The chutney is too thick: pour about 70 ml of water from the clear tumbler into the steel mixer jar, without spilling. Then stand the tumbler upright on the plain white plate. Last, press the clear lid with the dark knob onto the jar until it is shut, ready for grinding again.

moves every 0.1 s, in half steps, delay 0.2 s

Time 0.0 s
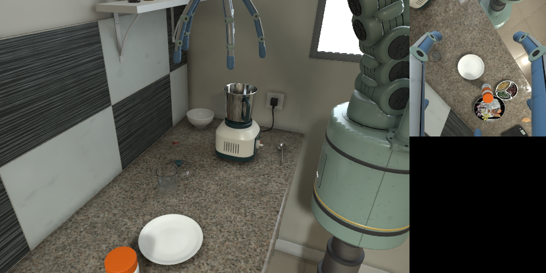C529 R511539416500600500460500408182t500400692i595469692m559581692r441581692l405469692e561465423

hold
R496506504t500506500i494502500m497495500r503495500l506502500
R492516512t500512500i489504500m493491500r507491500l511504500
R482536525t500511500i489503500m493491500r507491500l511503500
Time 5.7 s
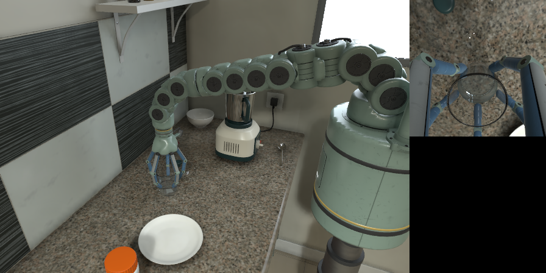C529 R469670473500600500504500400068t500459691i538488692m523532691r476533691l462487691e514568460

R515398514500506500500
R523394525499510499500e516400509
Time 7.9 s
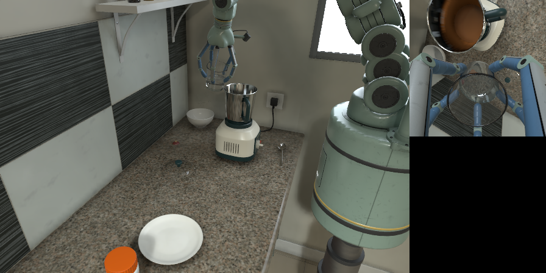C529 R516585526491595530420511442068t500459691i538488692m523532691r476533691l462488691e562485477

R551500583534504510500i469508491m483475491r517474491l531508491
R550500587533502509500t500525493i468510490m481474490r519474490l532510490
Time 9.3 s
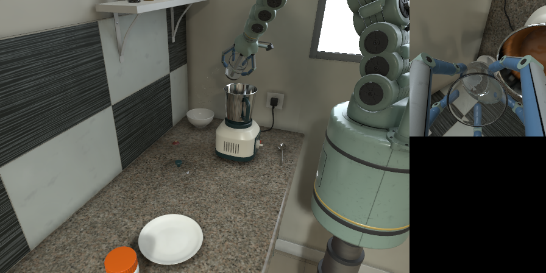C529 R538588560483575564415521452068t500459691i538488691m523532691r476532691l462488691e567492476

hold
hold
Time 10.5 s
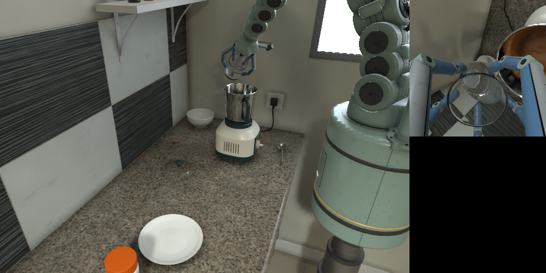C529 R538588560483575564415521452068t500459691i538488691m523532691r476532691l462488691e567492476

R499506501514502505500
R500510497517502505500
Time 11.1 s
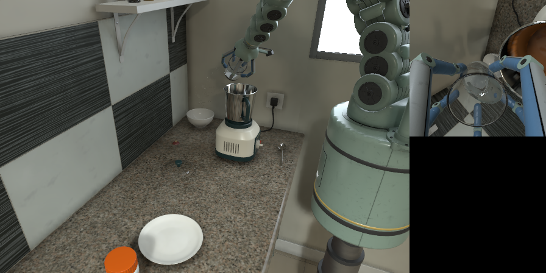C529 R537589560481567572413523456068t500459691i538488691m523532691r476532691l462488691e560501466

R497508494517500505500
R497506494517500505500e487556461
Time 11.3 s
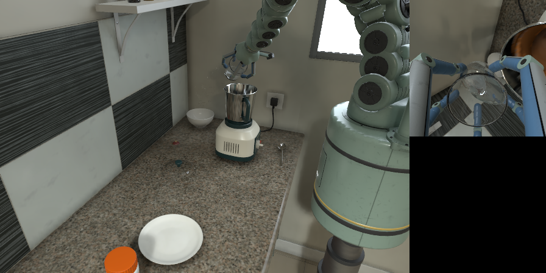C529 R538590561480562576413524457068t500459691i538488691m523532691r476532691l462488691e557508460

R500502494517500505500e488542472
R504502496517502502500e489534476
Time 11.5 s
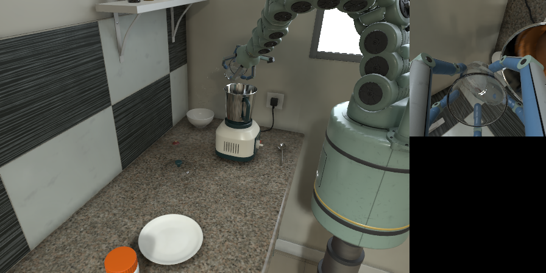C529 R537591560478557580413525458068t500459691i538488691m523532691r476532691l462488691e555517454

R503502497516502504500e487534482
R503504497516502504500
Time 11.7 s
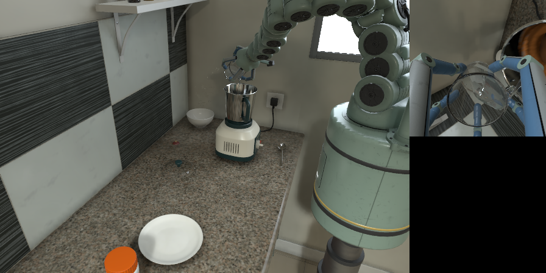C529 R537591560477551583412526460068t500459691i538488691m523532691r476532691l462488691e553521451

R504500498516502504500
R500500494514500505500e491530486
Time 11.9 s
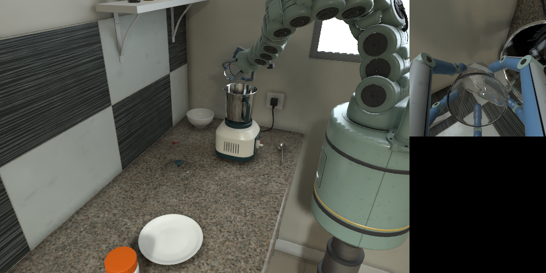C529 R537591560476546586412527461068t500459691i538488691m523532691r476532691l462488691e552525449

R500500494513500504500e491526492
R503500497513502504500e491530486
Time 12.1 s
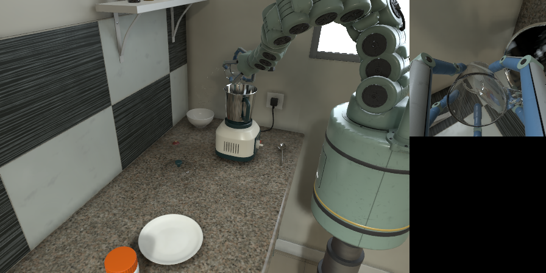C529 R538591560476540588411528463068t500459691i538488691m523532691r476532691l462488691e551529447

R504496498514502502500
R503500497511502502500e493530493
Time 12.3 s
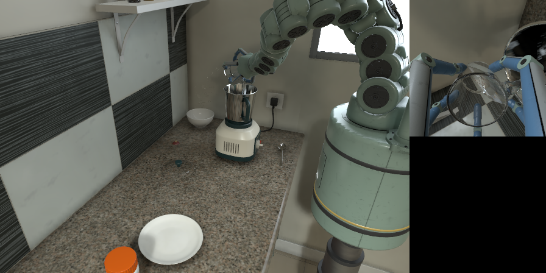C529 R537591559475537590411528464068t500459691i538488691m523532691r476532691l462488691e550532446

R501502496511500502500
hold
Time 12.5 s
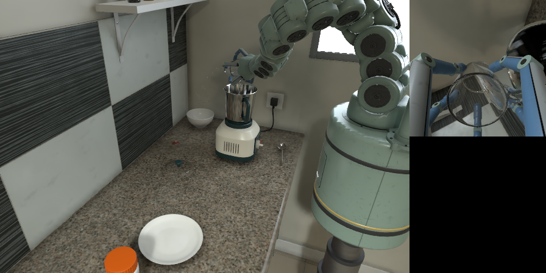C529 R538590559475531592410529466068t500459691i538488691m523532691r476532691l462488691e550536445

hold
R500498500
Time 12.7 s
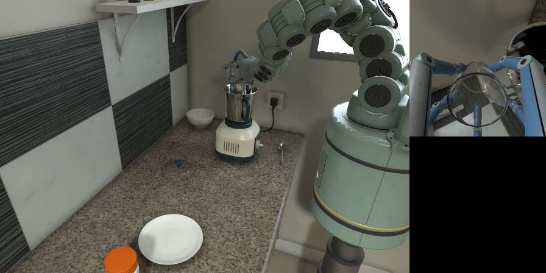C529 R538590559475527593410529468068t500459691i538488691m523532691r476532691l462488691e549539444

hold
hold
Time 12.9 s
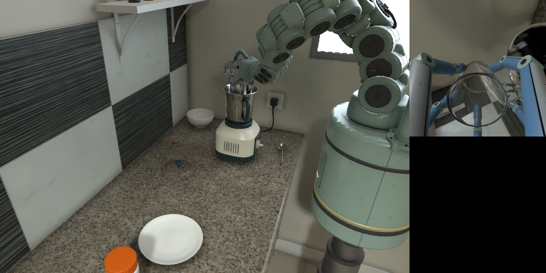C529 R538590559475526593410530468068t500459691i538488691m523532691r476532691l462488691e549539443

hold
R500500500501500501500
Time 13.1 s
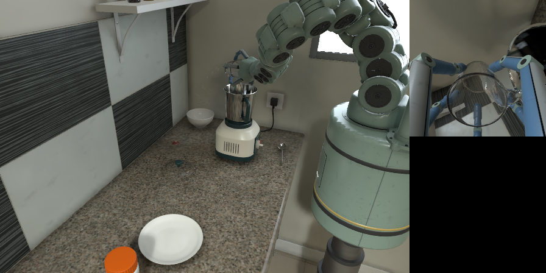C529 R538590559475526593410530468068t500459691i538488691m523532691r476532691l462488691e549539443

R500500500500500500500
R500498503491500497500
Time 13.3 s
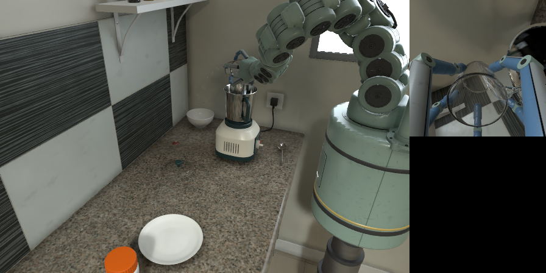C529 R538590559475526593410530468068t500459691i538488691m523532691r476532691l462488691e549539443

R499498504481500496500
R499496507473500494500
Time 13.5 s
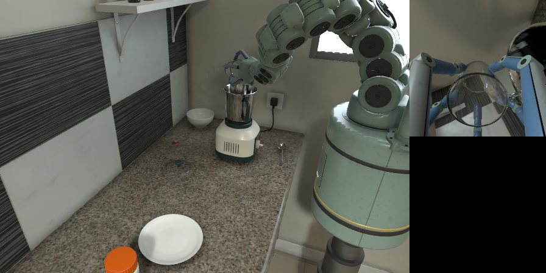C529 R538590559475526593410530468068t500459691i538488691m523532691r476532691l462488691e549540443

R502496507470500491500e521382566
R499490507469500490500
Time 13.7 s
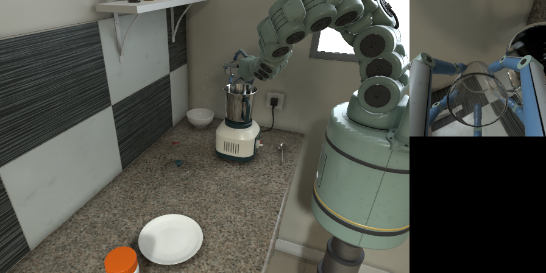C529 R538590559475532591410529466068t500459691i538488691m523532691r476532691l462488691e550534446

R496490504467498491500
R496482507469498493500
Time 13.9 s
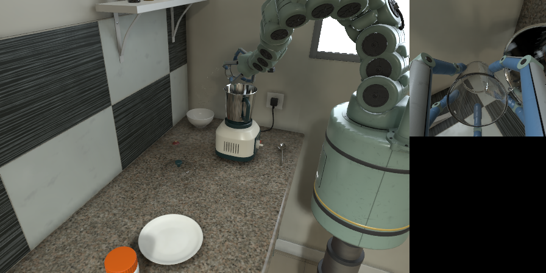C529 R538591560477543587411528463068t500459691i538488691m523532691r476532691l462488691e551522452

R496480507469498493500
R499480507467498491500
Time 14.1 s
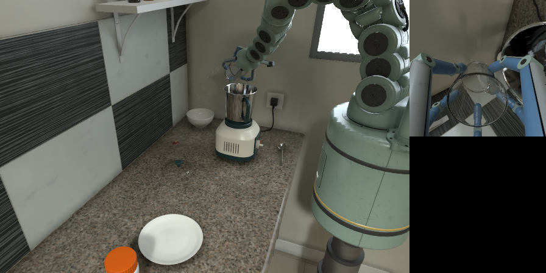C529 R538591560479554582412526460068t500459691i538488691m523532691r476532691l462488691e555511458

R497478506470498494500
R502486504481498496500
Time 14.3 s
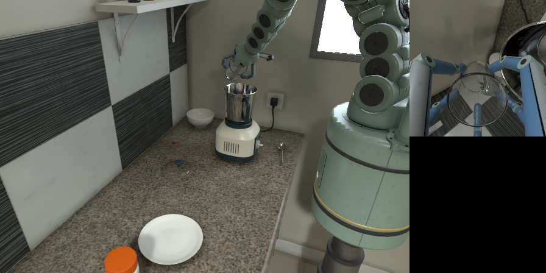C529 R537590560480561577413525458068t500459691i538488691m523532691r476532691l462488691e559503464

R501494501
R499500499499500501500
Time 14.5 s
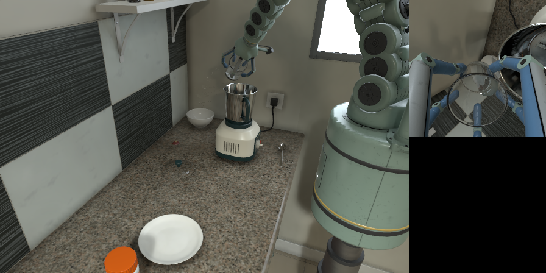C529 R537588560483572567414522455068t500459691i538488691m523532691r476532691l462488691e563496470

hold
hold
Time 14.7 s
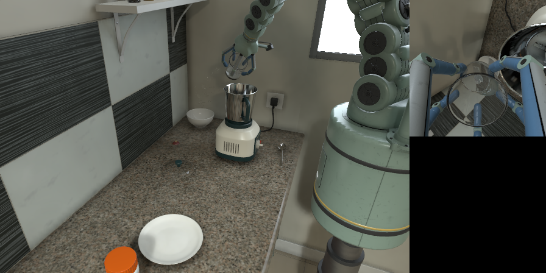C529 R538588561483574565414521453068t500459691i538488691m523532691r476532691l462488691e564494472

hold
hold
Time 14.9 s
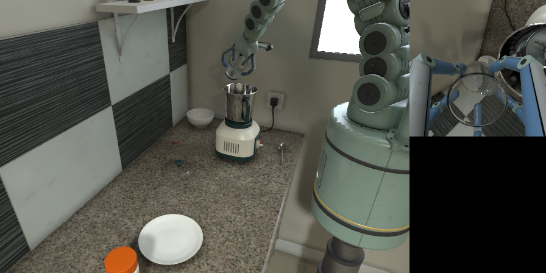C529 R538588561483575564414520454068t500459691i538488691m523532691r476532691l462488691e564495473

hold
hold
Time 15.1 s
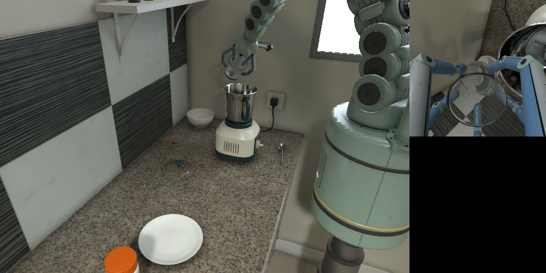C529 R538588561483575564414520454068t500459691i538488691m523532691r476532691l462488691e564495473

hold
hold
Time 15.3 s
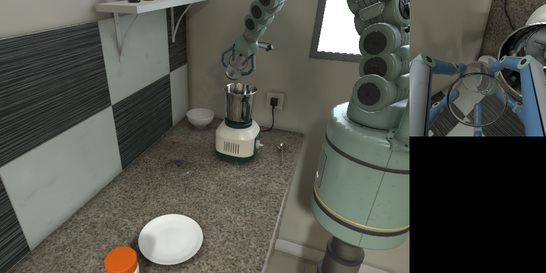C529 R538588561483575564414520454068t500459691i538488691m523532691r476532691l462488691e564495473

hold
hold
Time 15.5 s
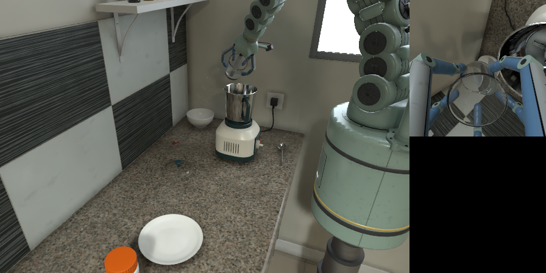C529 R537588561483574564414520454068t500459691i538488691m523532691r476532691l462488691e564495473

hold
hold
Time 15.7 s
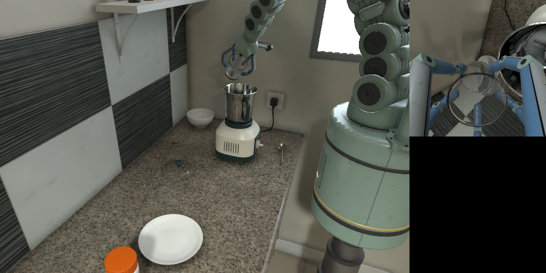C529 R537588561483575564414520454068t500459691i538488691m523532691r476532691l462488691e564495473

hold
hold
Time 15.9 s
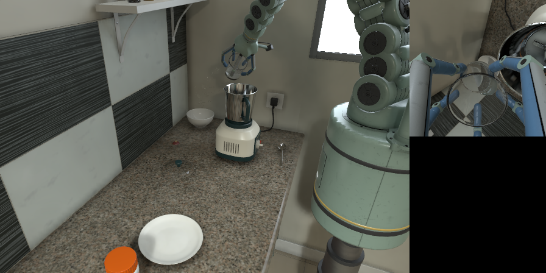C529 R537588561483575564414520454068t500459691i538488691m523532691r476532691l462488691e564495473

R495490487499498499500
R489482473
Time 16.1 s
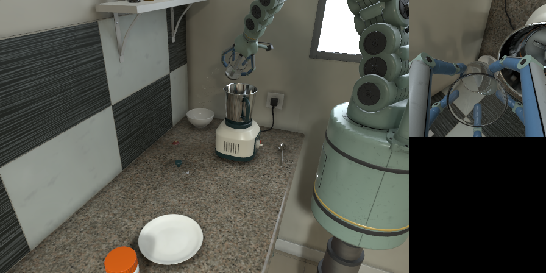C529 R537588561483575564414520454068t500459691i538488691m523532691r476532691l462488691e564495473

R480474448493498499500
R473474426484500496500
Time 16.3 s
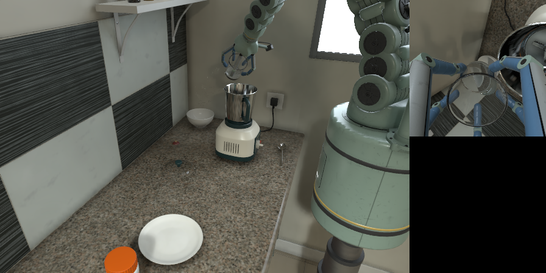C529 R537587560483575564414520453068t500459691i538488691m523532691r476532691l462488691e565494472

R470480409476500494500
R472488400470500491500
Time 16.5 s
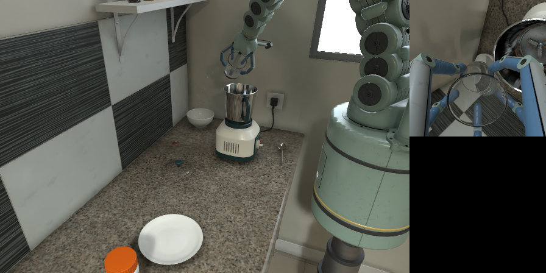C529 R535585555483576562414520452068t500459691i538488691m523532691r476532691l462488691e564492468

R474494402466500490500
R476498409461498489500
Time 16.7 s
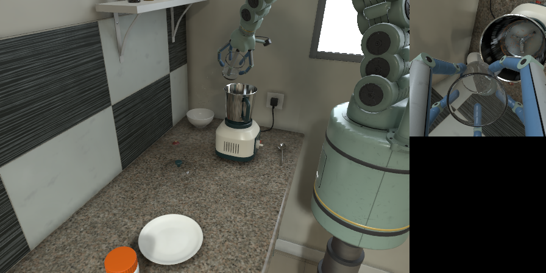C529 R533583548484580558415518451068t500459691i538488691m523532691r476532691l462488691e564488463

R473502415461494489500
R476508417461490489500
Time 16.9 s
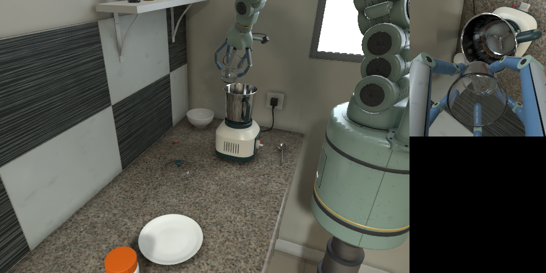C529 R530583534488588546415515449068t500459691i538488691m523532691r476532691l462488691e563485461

R473512417464486489500
R473520417466484487500
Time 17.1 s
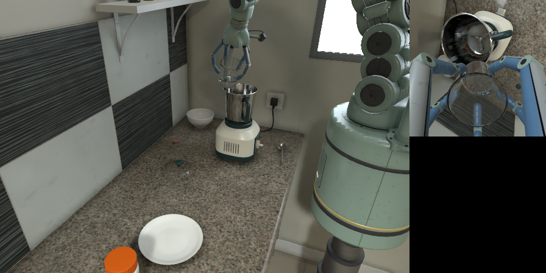C529 R528583526491593537416513447068t500459691i538488691m523532691r476532691l462488691e562483462

R469528413467478488500
R467534409473474491500
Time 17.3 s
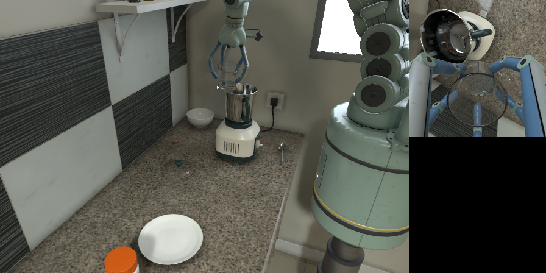C529 R525585515494598521420508441068t500459691i538488691m523532691r476532691l462488691e561483465

R461540407481468494500
R461544404489464498500e462526462
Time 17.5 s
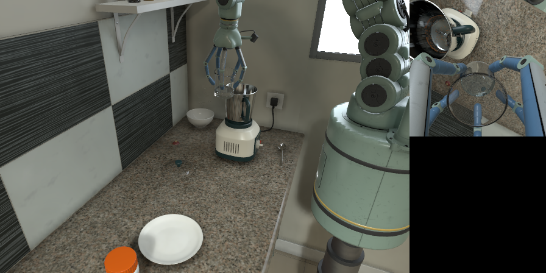C529 R522587508497599513423506436068t500459691i538488691m523532691r476532691l462488691e558485467

R461548407494462500500
R463548414497462500500
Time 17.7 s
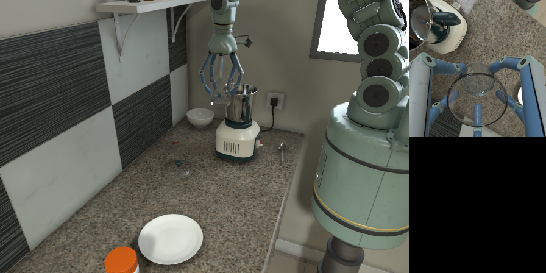C529 R517592495500600503433502426068t500459691i538488691m523532691r476532691l462488691e554487465

R460548416497460500500
R462550421499460501500
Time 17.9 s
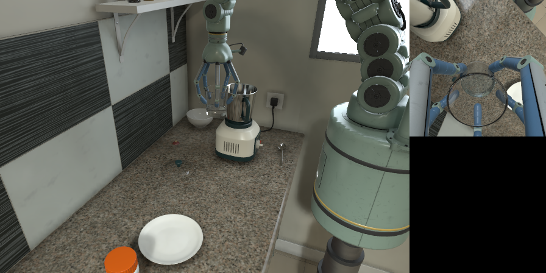C529 R513597485500600501444501417068t500459691i538488691m523532691r476532691l462488691e550490460

R463548422500462500500
R466546422500462500500
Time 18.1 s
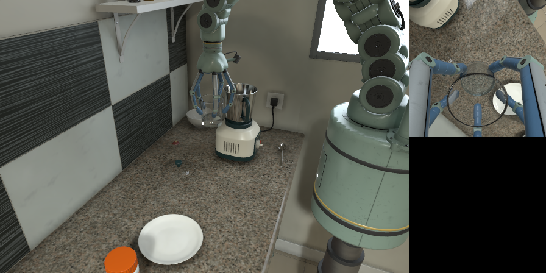C529 R510601478500600500453500412068t500459691i538488691m523532691r476532691l462488691e546493455

R463548422499460501500
R463548422499460501500
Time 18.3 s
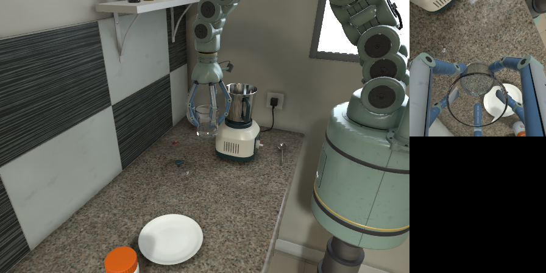C529 R506607470500600500466500406068t500459691i538488691m523532691r476532691l462488691e542497450

R463548422499462501500
R460550419499462501500
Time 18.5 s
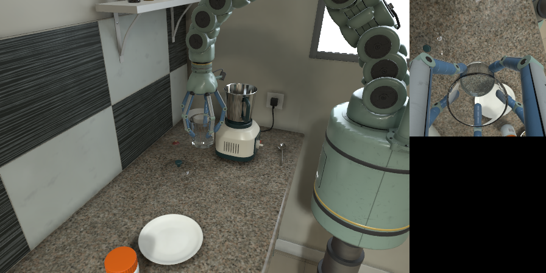C529 R502612462501600500480500402068t500459691i538488691m523532691r476532691l462488691e538501445

R462554415499462501500
R462556412499462501500
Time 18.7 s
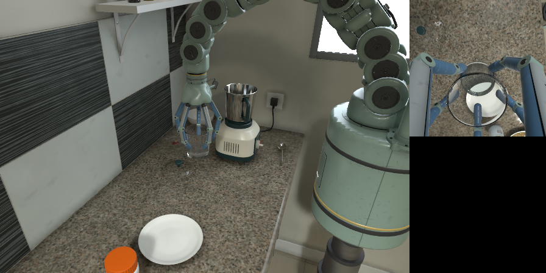C529 R498617454501600500494500400068t500459691i538488691m523532691r476532691l462488691e535505440

R459554412499466501500
R459556412499468501500
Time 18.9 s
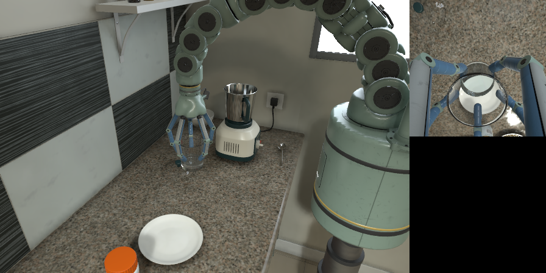C529 R493624443501600500512500401068t500459691i538488691m523532691r476532691l462488691e531511435

R459558415499472501500
R462564418497478503500
